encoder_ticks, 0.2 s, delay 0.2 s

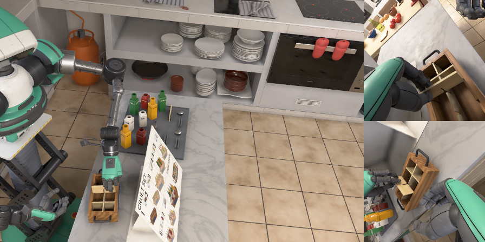R joints -50 66 22 125 120 -38 52, 323 -194 139, -2 100 -7, 68 -4 -74, 30, tips 15 24 125, 21 70 125, 4 69 125, -12 70 122, -28 72 109. L joints 82 30 -99 100 68 -38 11, 455 -61 100, 8 -3 -100, -41 91 -6, 0, tips 16 -38 124, 25 -52 126, 7 -52 125, -10 -43 56, -22 -42 51. Torso joints 352. Base. Camera 917 -818 1232, -19 73 -66, 94 32 9
1484,2799,2294,3472,3409,1620,2640,30,15,24,125,21,70,125,4,69,125,-12,70,122,-28,72,109,2977,2386,922,3180,2821,1615,2174,0,16,-38,124,25,-52,126,7,-52,125,-10,-43,56,-22,-42,51,352,0,0,2048

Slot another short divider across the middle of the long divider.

1484,2800,2294,3472,3409,1620,2640,30,15,24,124,21,70,125,4,69,125,-12,70,122,-28,71,109,2968,2387,925,3165,2862,1625,2142,0,17,-59,116,21,-41,121,5,-43,120,-11,-43,55,-21,-41,52,352,0,0,2048
